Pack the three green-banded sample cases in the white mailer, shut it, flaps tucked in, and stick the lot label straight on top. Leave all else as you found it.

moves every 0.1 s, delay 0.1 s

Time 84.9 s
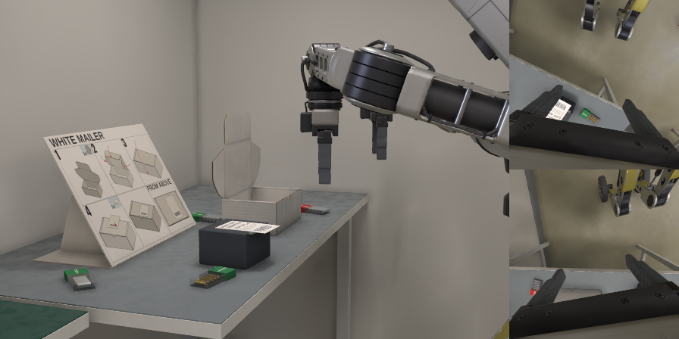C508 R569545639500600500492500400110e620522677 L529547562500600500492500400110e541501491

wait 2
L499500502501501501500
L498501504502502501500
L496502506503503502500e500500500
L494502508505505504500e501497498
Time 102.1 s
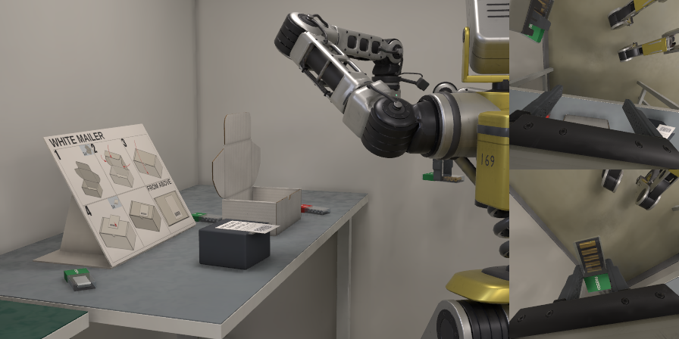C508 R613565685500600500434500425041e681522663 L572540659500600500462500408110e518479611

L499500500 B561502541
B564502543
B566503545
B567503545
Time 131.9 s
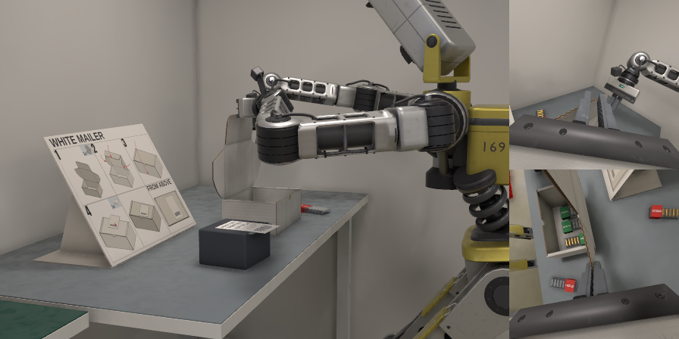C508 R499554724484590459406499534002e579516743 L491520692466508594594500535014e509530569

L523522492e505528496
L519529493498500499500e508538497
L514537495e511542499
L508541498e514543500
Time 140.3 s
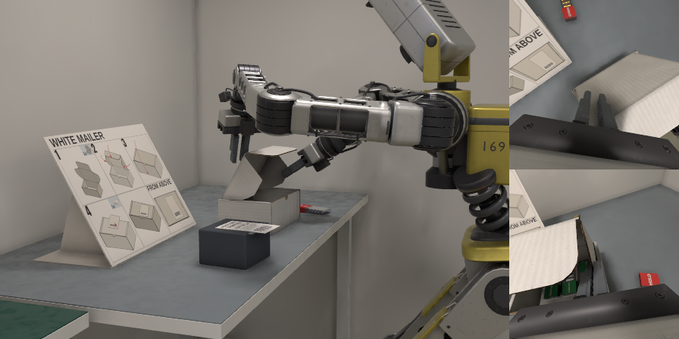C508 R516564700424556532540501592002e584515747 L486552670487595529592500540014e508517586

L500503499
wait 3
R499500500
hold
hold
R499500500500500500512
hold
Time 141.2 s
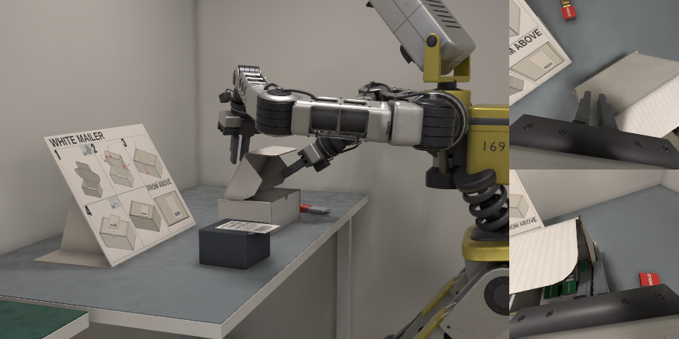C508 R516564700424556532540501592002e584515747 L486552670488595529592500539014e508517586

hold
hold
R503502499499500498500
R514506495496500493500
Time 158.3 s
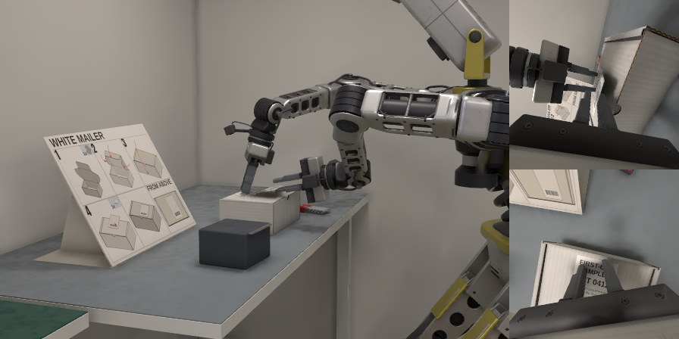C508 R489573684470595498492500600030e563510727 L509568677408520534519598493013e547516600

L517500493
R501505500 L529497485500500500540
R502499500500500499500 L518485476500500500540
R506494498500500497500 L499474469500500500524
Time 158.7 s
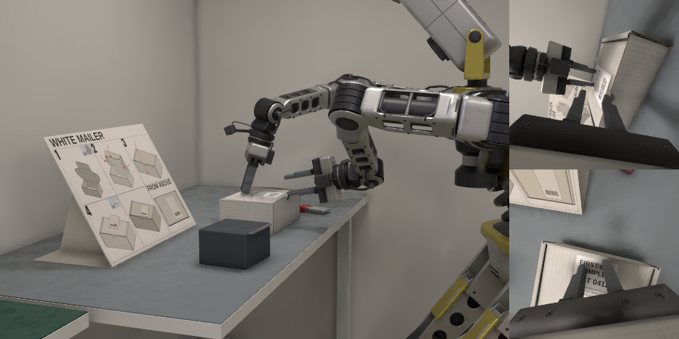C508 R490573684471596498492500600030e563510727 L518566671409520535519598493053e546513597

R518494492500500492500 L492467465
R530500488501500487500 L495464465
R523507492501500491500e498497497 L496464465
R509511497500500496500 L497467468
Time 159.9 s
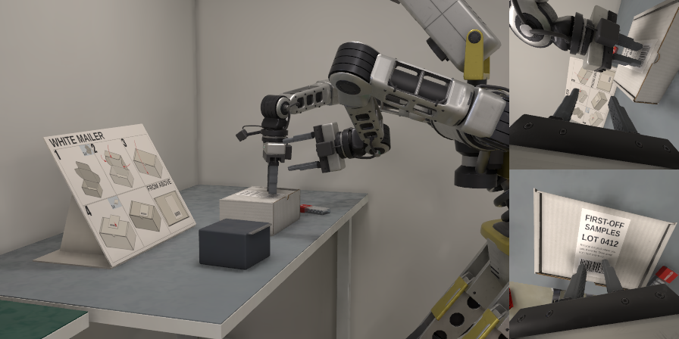C508 R509574677497600500493500600030e563508726 L516545651409520535519598493055e545495575

R502508500
R501502501500500500525
R502487507 L499500500
R504471516500500501500
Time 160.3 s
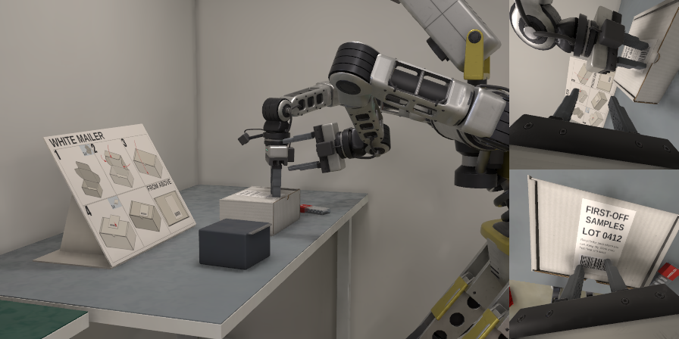C508 R510573678498600500493500600055e563508727 L515546651409520535519598493055e545496575

R506465526499500504500
R508470534499500505500e529490524
R509472538500500505500
R509473538500500505500
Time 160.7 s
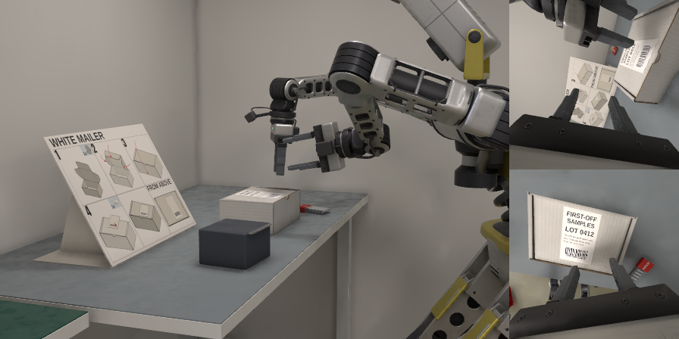C508 R513559692491600499493500600055e575503737 L515545651409520535519598493055e545495575

R509473539500500505500
R509475536500500505500
R506485522
R502495507
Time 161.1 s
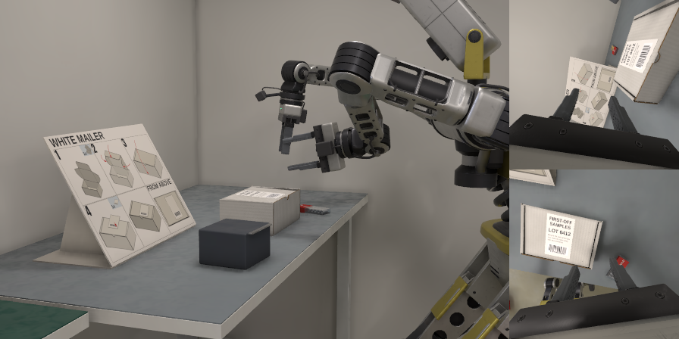C508 R516549706484599499493500600055e586504744 L516545651409520535519598493055e545495575

R499500500
hold
hold
hold
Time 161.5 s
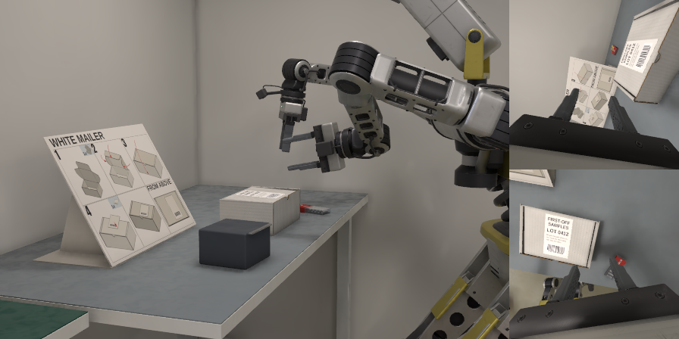C508 R516549706485599499493500600055e586504744 L515545651409520535519598493055e545495575

hold
R500500500
hold
hold
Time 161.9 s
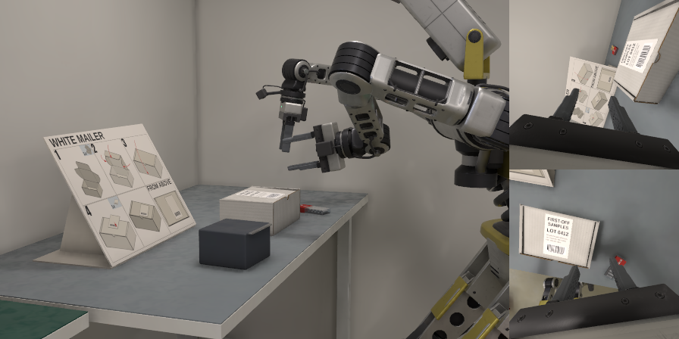C508 R516549706485599499493500600055e586504744 L515545651409520535519598493055e545495575

hold
hold
hold
hold
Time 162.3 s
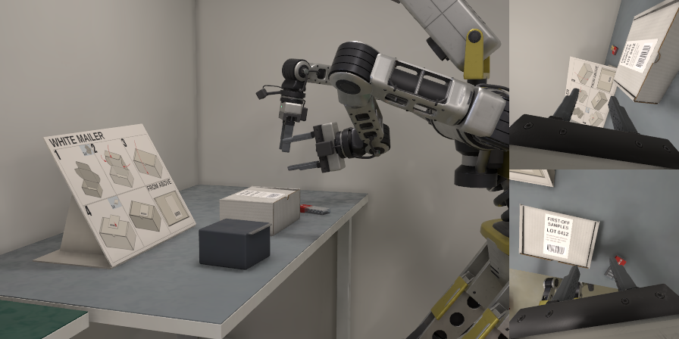C508 R516549706485599499493500600055e586504744 L515545651409520535519598493055e545495575

done
